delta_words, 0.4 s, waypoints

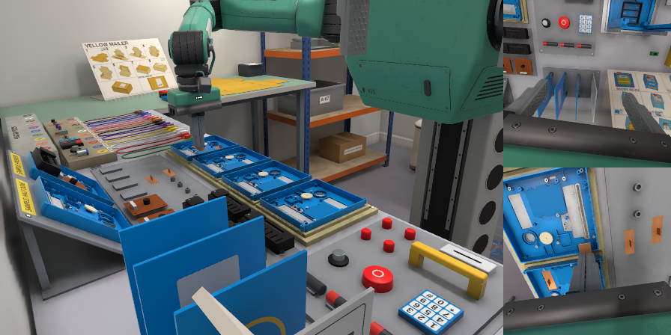R -136 251 814, -1 100 0, -83 -1 -56, 0. L 107 15 246, 0 100 0, 47 0 -88, 110. Camera 307, -2 37 93, 100 5 0

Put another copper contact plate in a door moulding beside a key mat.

R right 90 down 4 near 11 tipaway 0 L up 1 tipaway 0
